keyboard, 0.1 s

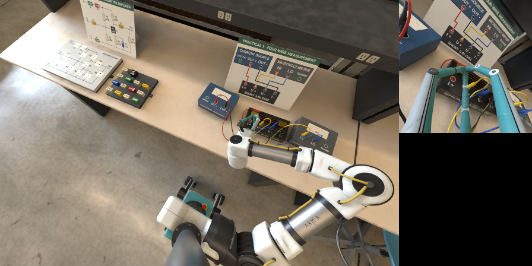R 287 749 379, 45 36 82, 89 -17 -42, 0, tips 0 -8 200, 5 3 200, -5 3 200. Base. Camera 850, 0 93 36, 100 0 0

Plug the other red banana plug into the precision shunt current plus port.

> r2 w1 k2 q1 z13 thumb 0 -5 0 index 5 3 -1 middle -5 3 -1
